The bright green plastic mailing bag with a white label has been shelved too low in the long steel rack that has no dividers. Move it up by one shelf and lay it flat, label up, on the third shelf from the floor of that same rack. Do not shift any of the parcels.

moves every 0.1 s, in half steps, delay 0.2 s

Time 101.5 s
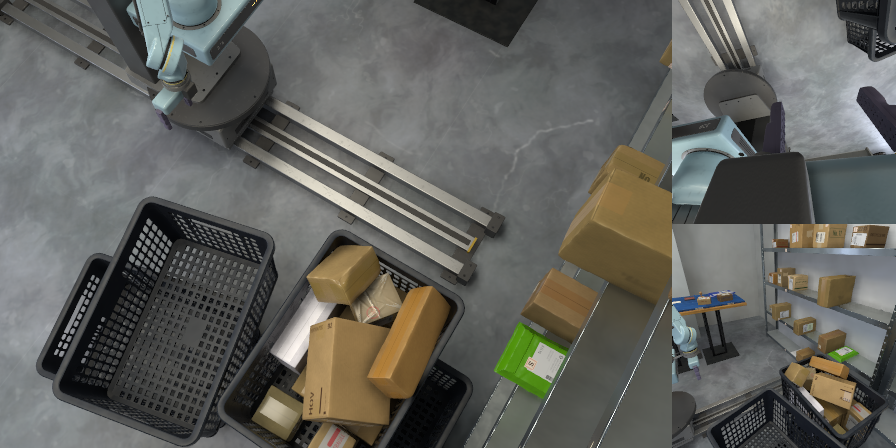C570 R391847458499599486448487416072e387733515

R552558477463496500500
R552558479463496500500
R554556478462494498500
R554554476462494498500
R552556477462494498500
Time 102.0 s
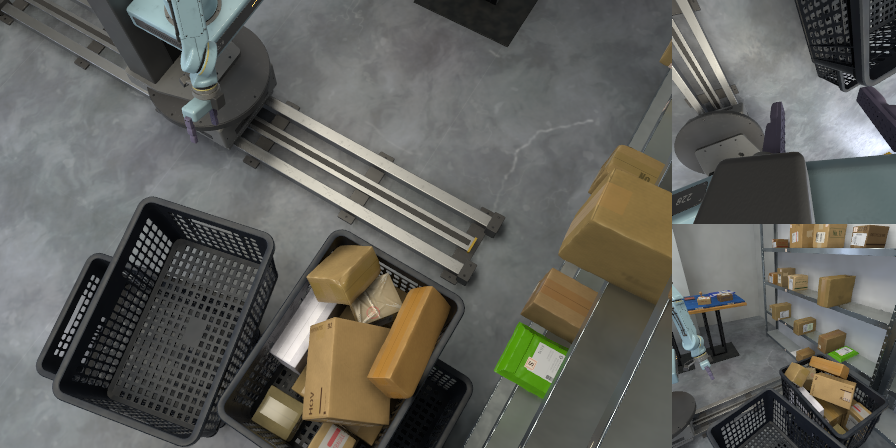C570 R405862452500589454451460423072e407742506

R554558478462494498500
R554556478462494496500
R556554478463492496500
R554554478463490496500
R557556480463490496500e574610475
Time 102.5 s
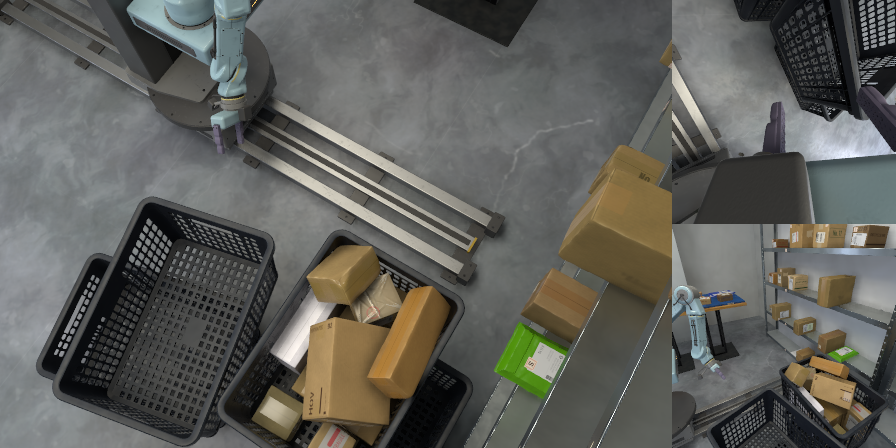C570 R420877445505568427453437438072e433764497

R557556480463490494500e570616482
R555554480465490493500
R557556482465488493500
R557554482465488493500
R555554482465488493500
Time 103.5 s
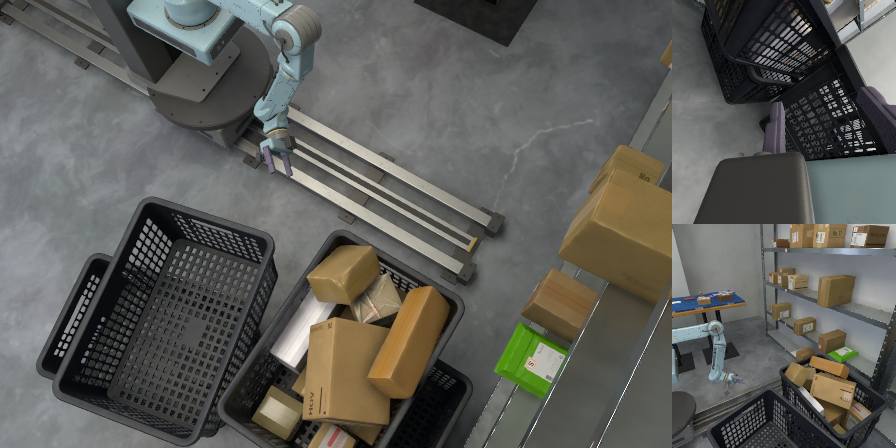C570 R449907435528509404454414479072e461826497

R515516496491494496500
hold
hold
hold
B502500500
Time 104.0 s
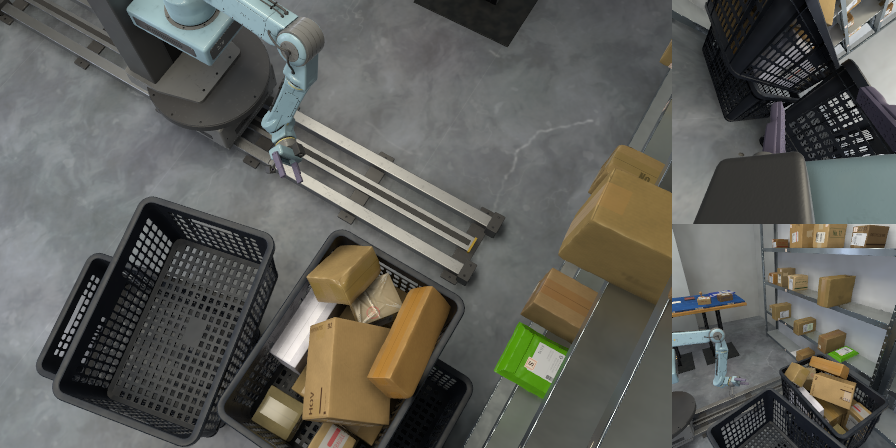C570 R453910434532500405452414484072e460834498

B506500500
B513500500
B520500500
B527500500
B533500500
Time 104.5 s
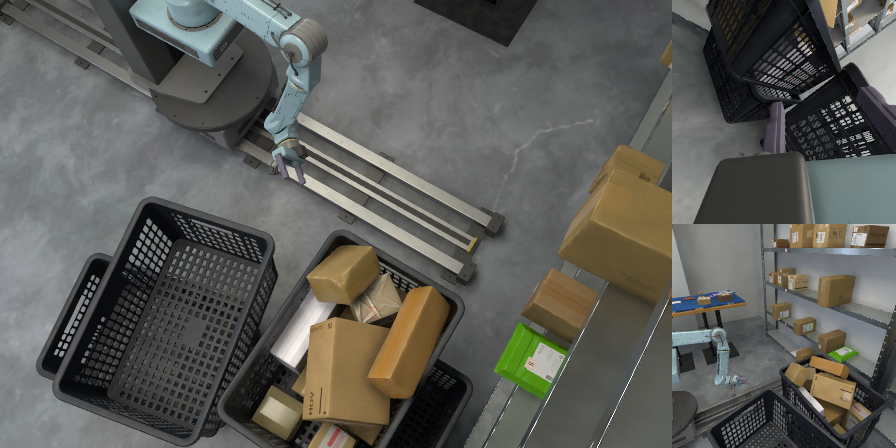C570 R458910431532500405452414484072e465834495

B538500500
B543500500
B549500500
B553500500
B557500500
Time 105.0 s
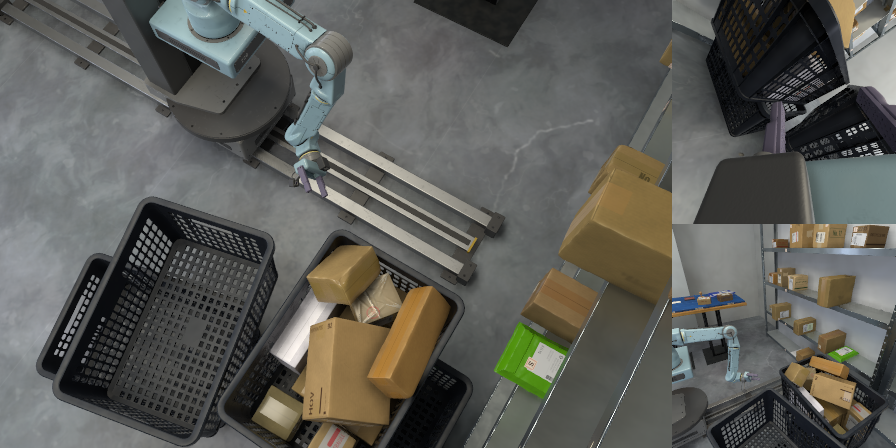C570 R476910420532500405452414484072e483834483

B561500500
B564500500
B567500500
B568500500
B569500500
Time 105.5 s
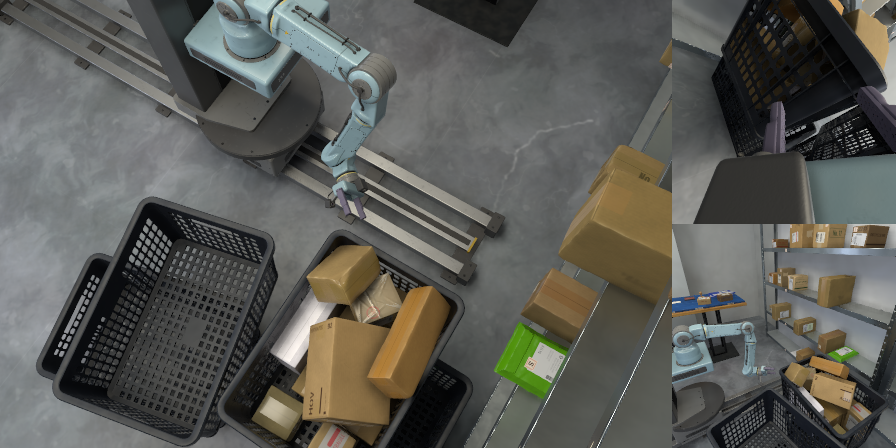C570 R505910401532500405452414484072e512834465

B570500500
B570500500
B571500500
B570500500
B567500500
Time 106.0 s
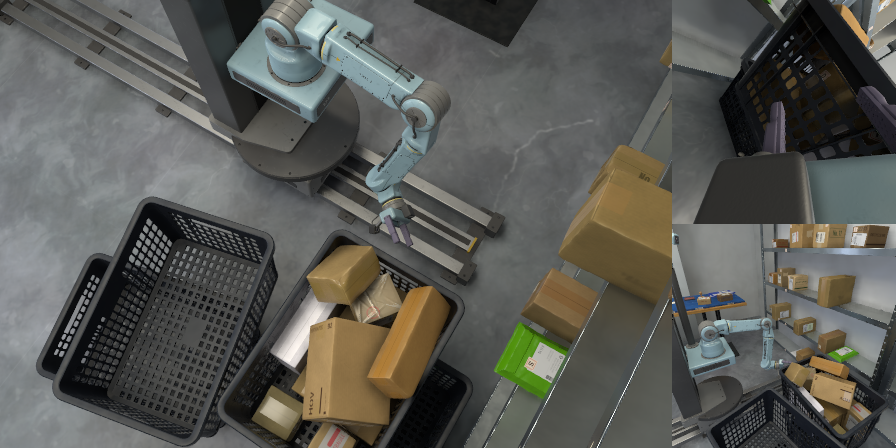C570 R537910381532500405452414484072e544834445

B564500501
B561500501
B558500500
B553500499
B548499500
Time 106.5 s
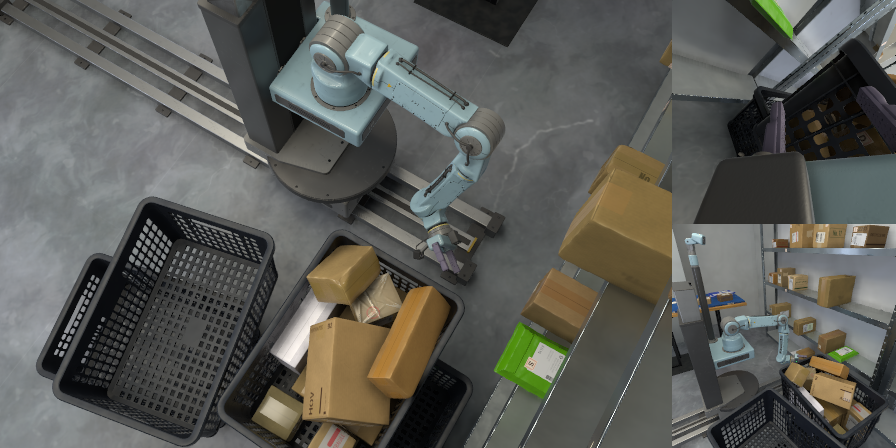C570 R567910362532500405453414484072e573834426

B544499500
B539501500
B533501500
B526499500
B520499500
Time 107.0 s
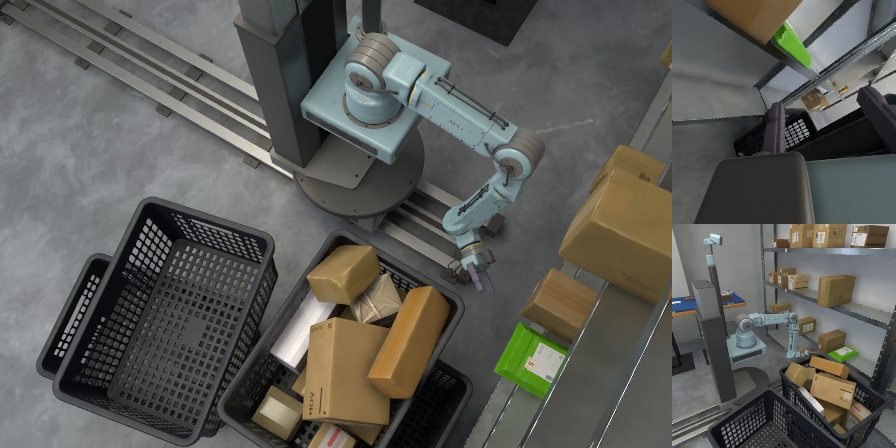C570 R586910350532500405453414484072e593834414

B514500500
B508500500
hold
hold
hold
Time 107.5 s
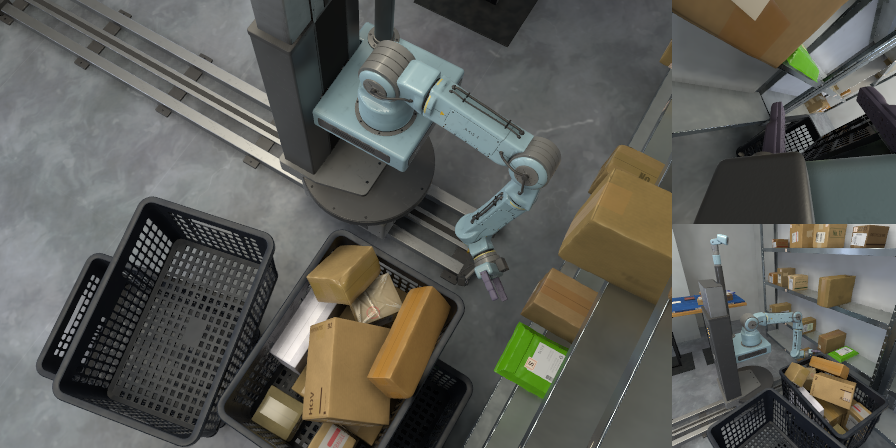C570 R591910346532500405453414484072e598834410

hold
R505502480500494500500
R509504460500486500500
R511504445500482500500
R514504440500480500500
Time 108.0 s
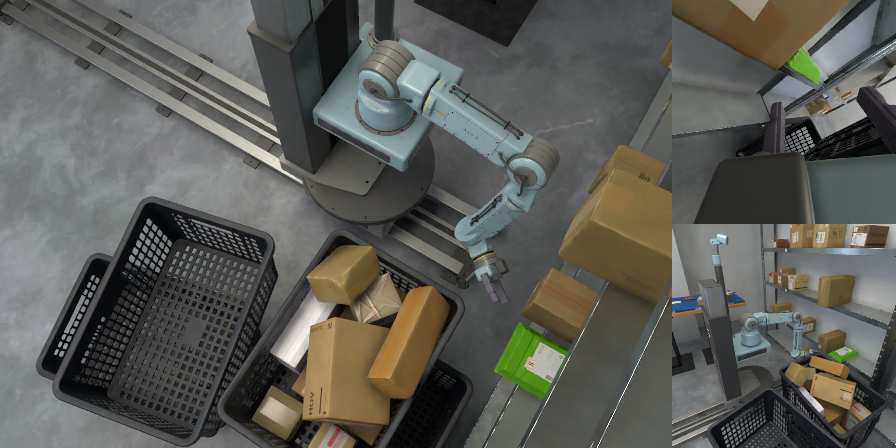C570 R592911342537500407453414481072e596835408

R512506434500478500500
R513506436500478500500
R515504435497478505500
R517504437493480510494
R517502449487488518500
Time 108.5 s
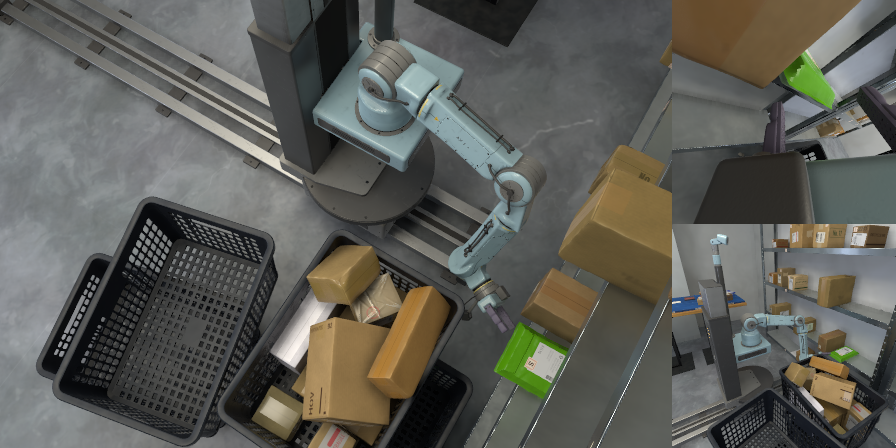C570 R596912325555500416459413474072e589840400

R516500462480494526491
R517496472478498531500
R515498473476500532496
R516498475477500529500
R514498475479498527500
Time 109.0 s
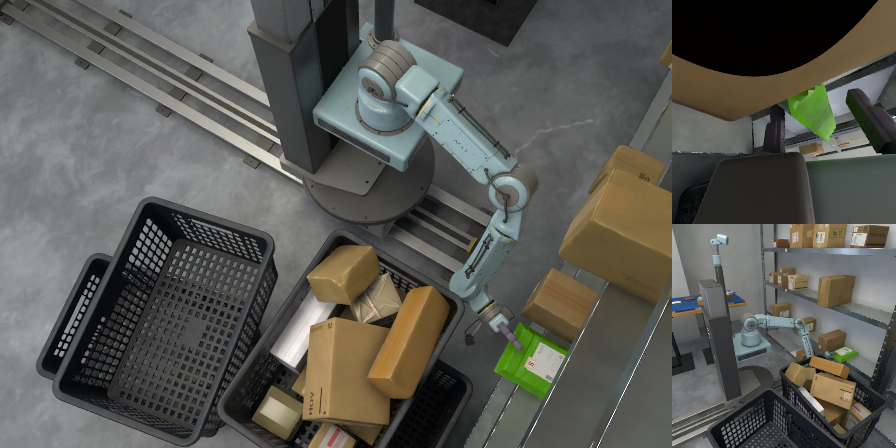C570 R600912314560500420483402487058e588847401

R512498482483498521500
R507498488489500513460
R503492495495500505460
R499486498499502502465
R500488500
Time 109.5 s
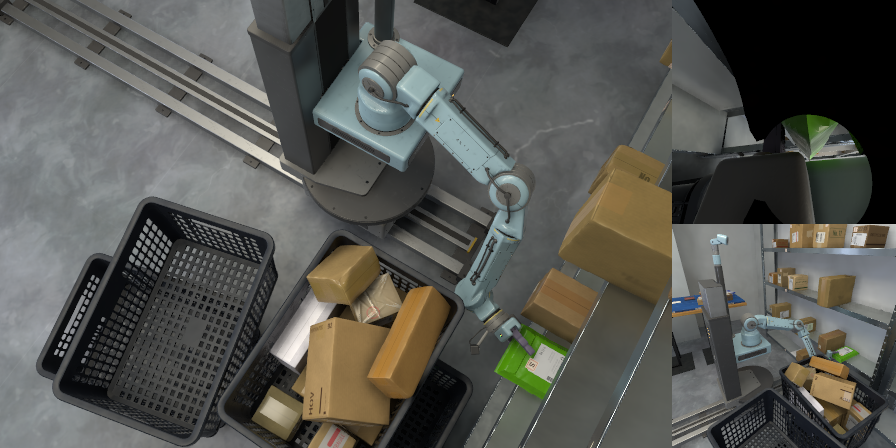C570 R603911310561500420500400500039e588850402

hold
hold
R496492493501506498500
R492480486501512498500
R488464480500520500492
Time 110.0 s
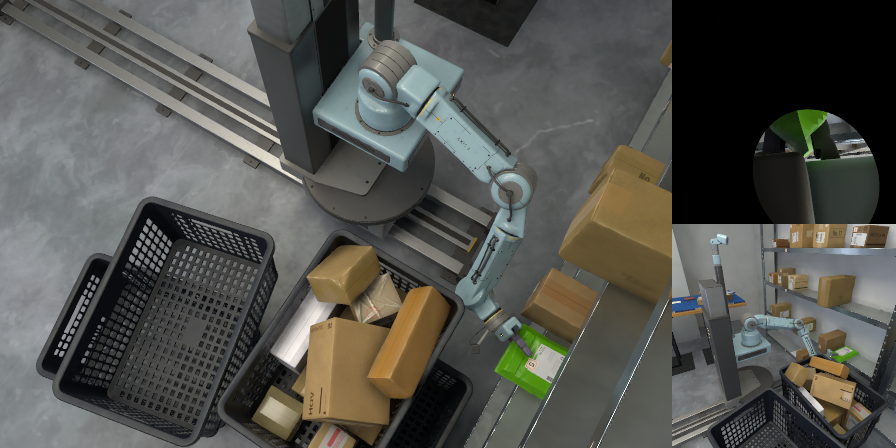C570 R602908309559500419500400500021e589848403

R483450478501526502500
R486428479500522500500
R490410486500514500500
R496400493
R499396498
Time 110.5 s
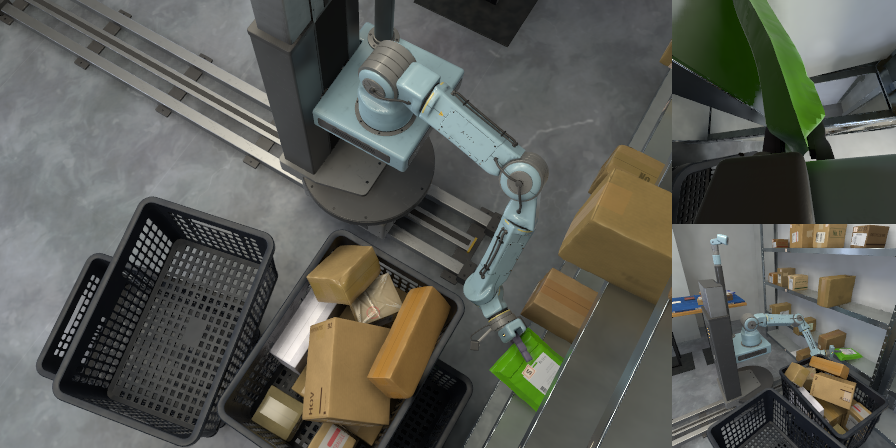C570 R599892304544500410500400499018e594834405

R496396499500502500508
R496396499
R491402498
R490410501
R490434501
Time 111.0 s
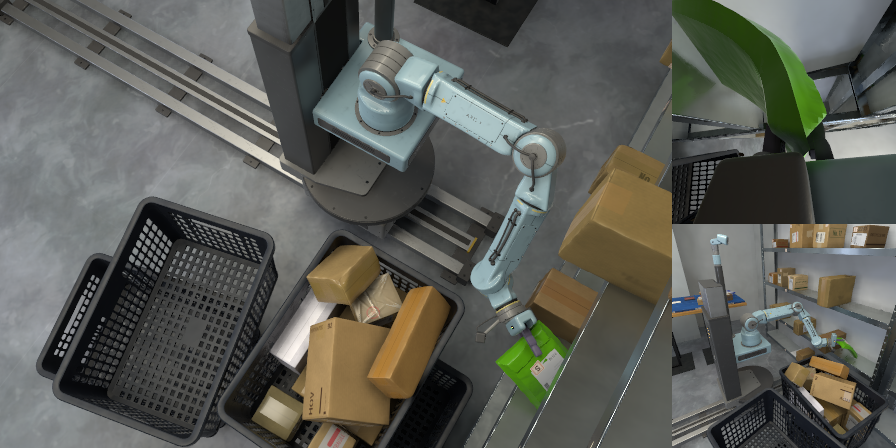C570 R597865304543501410500400499018e596811408

R494454500498500499504
R498480501
R500492500
R500498500499500498507
R500500500
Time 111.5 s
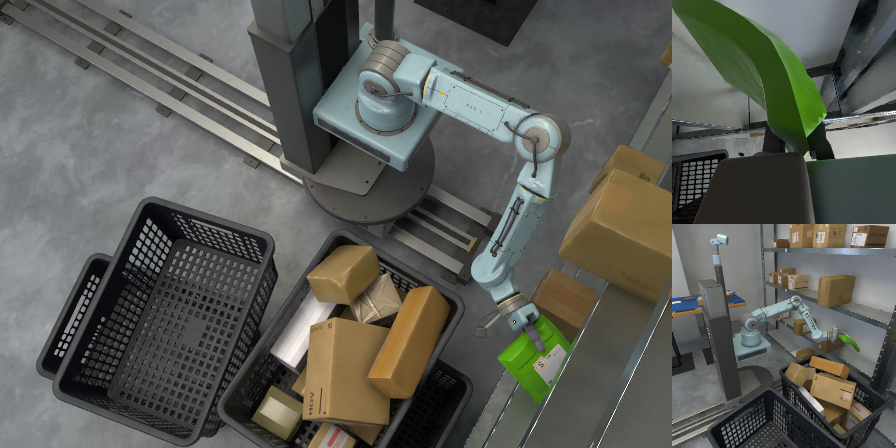C570 R596854304543500409500400499019e595803410

R500500500
R500500500498500501505
hold
hold
hold
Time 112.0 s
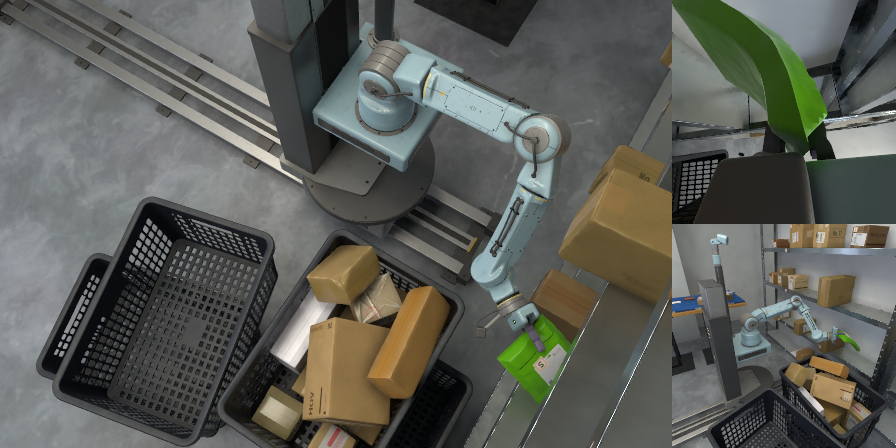C570 R596855304543500409500400500019e595803410

hold
R487484504499496498500
R472468510499494498500
R452448516500492500500
R443436520500488500500
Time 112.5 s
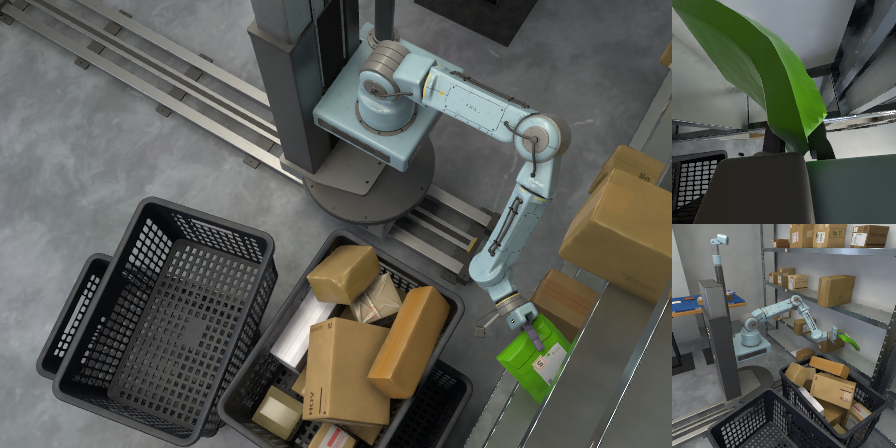C570 R593851305544500410499400500019e594799409

R434426523499486498500
R432424525499486498500
R434420525499486498500
R436416522500486500500
R439412519500488500500e450428506
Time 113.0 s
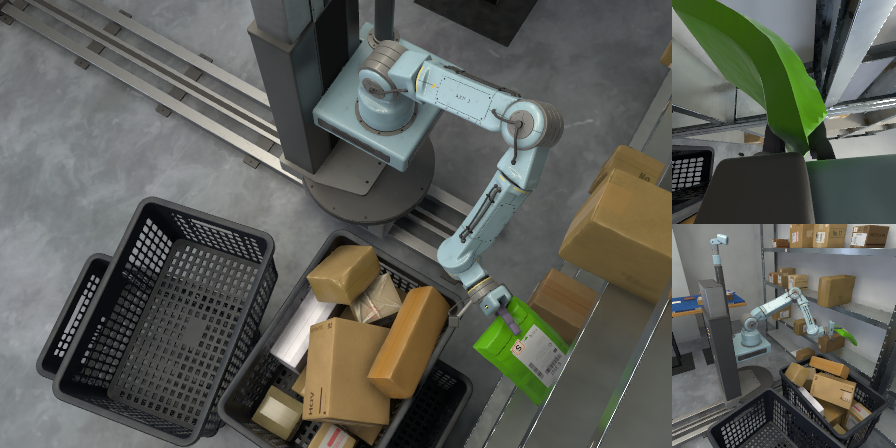C570 R576832312554500416499400500019e582780407

R445410518499490498500e451434512
R451406516498490499500e453434518
R453402511498492499500
R459400510500492500500
R465400508500494500500
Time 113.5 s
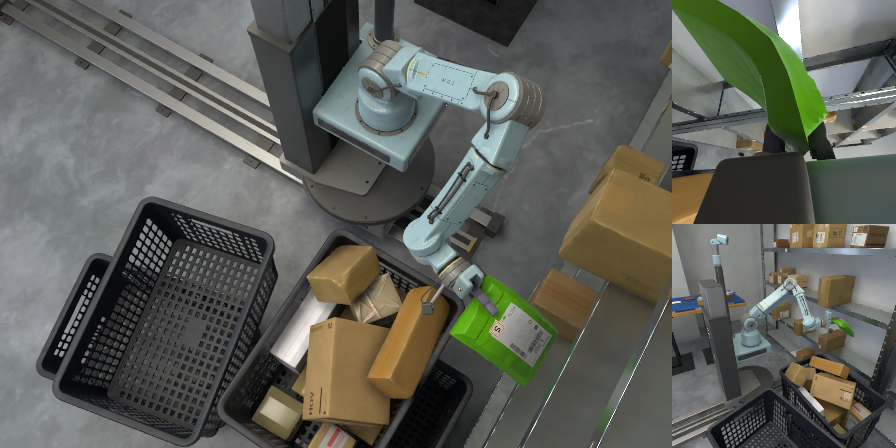C570 R561807317562499422500400500019e569761411

R470394504e471450537
R478396502499498498500e477460538
R482396501e477464536
R485392498e479466535
R499396488e487476529
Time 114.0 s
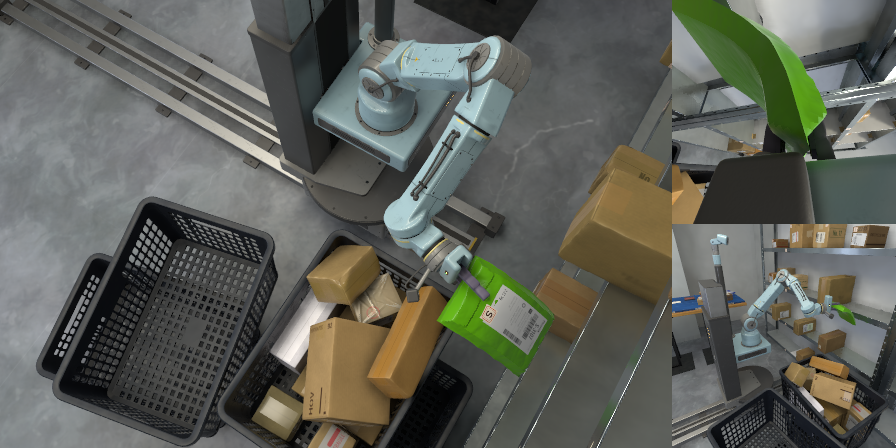C570 R553779318565500424500400500019e561748421

R519404478e497488518
R546426464e513506502
R570452453e529524485
R586480444e538538474
R592496443e541546470
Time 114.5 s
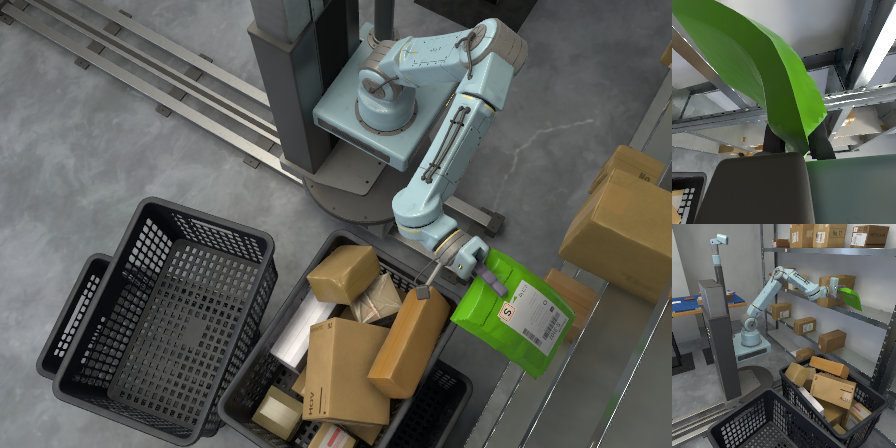C570 R561757311565500424500400500019e562747423

R592504443e538550466
R590504445e533552464
R592506443e530556460
R588514444e525558457
R572538454503500503500e521556463
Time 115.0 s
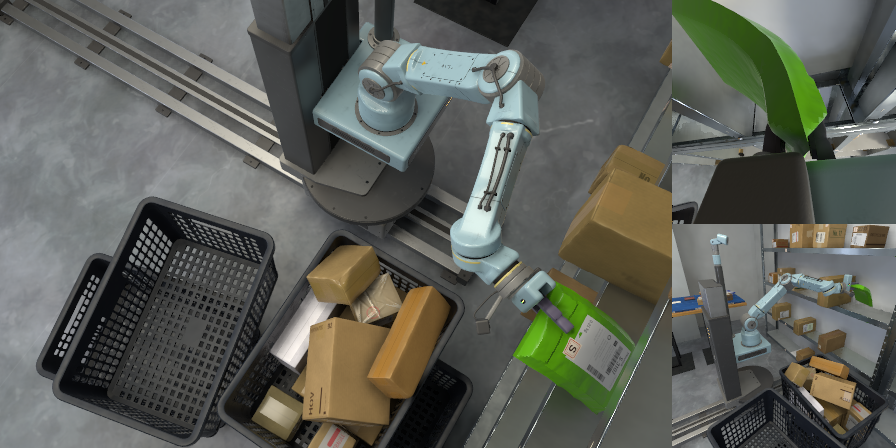C570 R586757295565500424500400500019e571761414

R551568469508500506500e521550473
R521592486512502511500e521536488
R498602501516500514500e518522497
R488596508521500517500e512516499
R491592505524500520500e509516495
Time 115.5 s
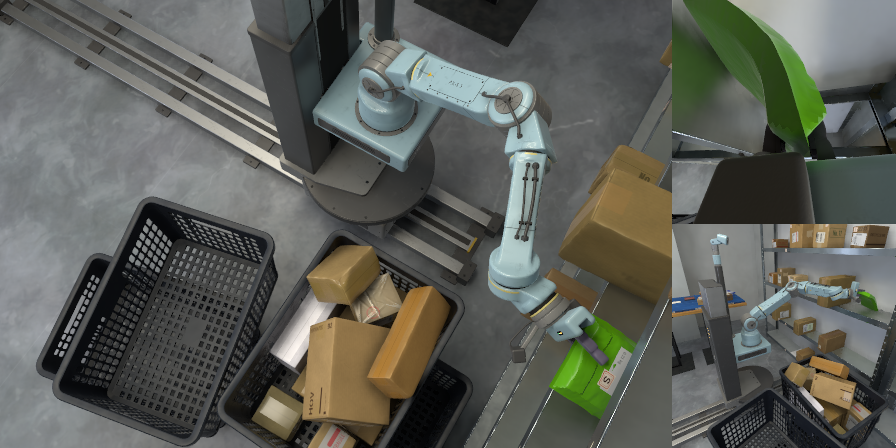C570 R597776288564512425508401491019e577772408

R495582505525500522500e506518492
R495570504523500521500e506518490
R495550504517500516500
R496536501513500511500
R498518501
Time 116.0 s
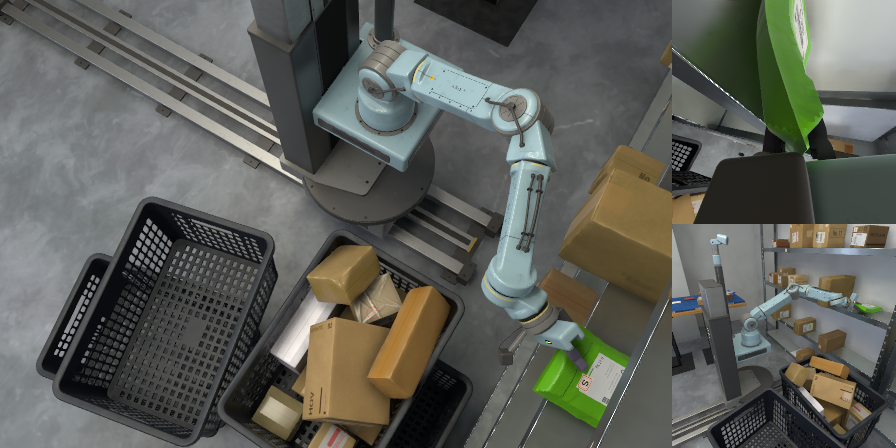C570 R596796289560538430525408471019e578776406

R500506500
R501500502501500502500
hold
hold
R502500499502500499528
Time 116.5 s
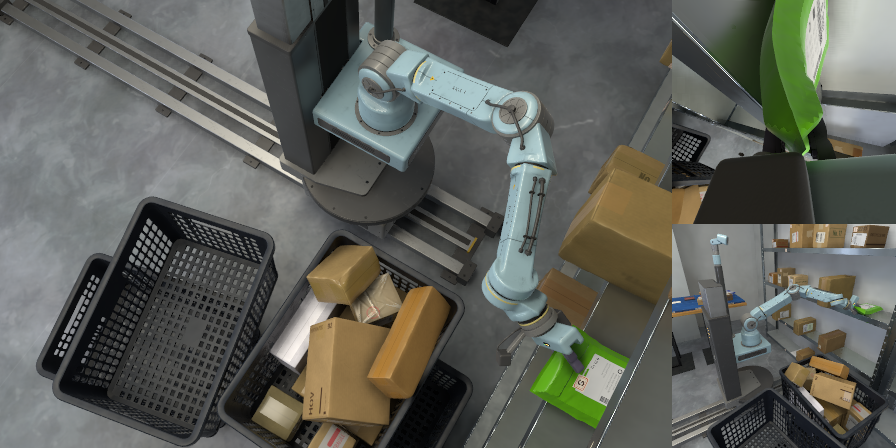C570 R595798290559542431527409468019e578777406

R502500501502500499534
R493500510
R481504522500500500528
R473518530
R472536535501500502510
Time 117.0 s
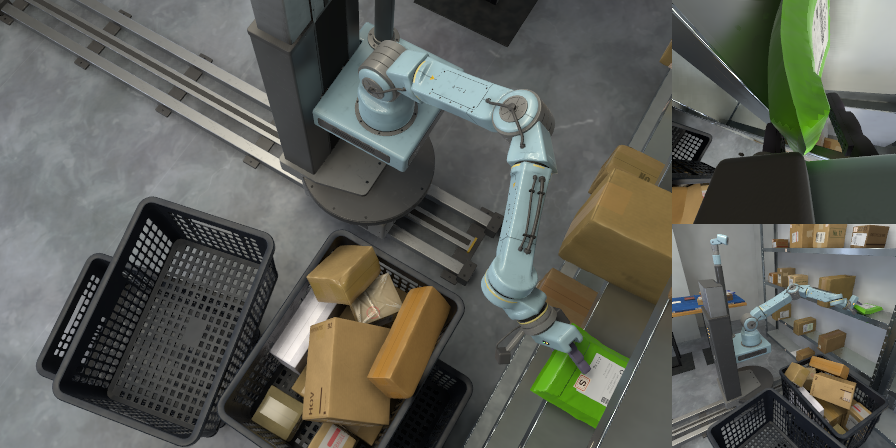C570 R594799292559542431527409468055e579775407

R461538546e515486529
R449530560500500500506e510476535
R442520568e502466537
R444514566e495464535
R453508555e493470527
